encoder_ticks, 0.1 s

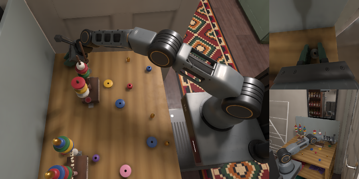R joints 33 70 47 50 35 107, 715 -324 25, 70 7 -71, 9 -100 0, 24. Torso joints 429. Base. Camera 478 187 716, -9 -43 -90, -99 9 6
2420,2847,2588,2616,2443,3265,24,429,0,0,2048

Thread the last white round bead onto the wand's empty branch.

2424,2790,2637,2610,2453,3268,0,429,0,0,2048
